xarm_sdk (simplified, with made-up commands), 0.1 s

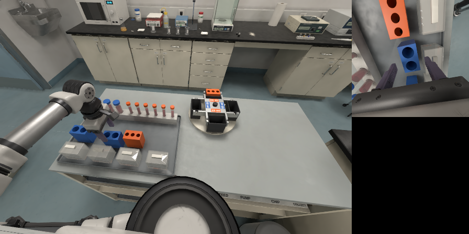R 542 337 118, 0 0 -100, -100 -5 0, 68. Base. Head 6 50. Camera 247 8 611, 64 7 -77, 11 -99 0
arm.set_servo_cartesian([542.0, 337.5, 118.2, 179.9, 0.0, -87.0])
arm.set_gripper_position(524)
base.move(0.0, 0.0, 0.0)
head.move(6.0, 50.1)

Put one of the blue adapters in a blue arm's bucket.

arm.set_servo_cartesian([543.1, 336.6, 110.2, 179.9, 0.0, -87.0])
base.move(0.0, -0.1, 0.0)
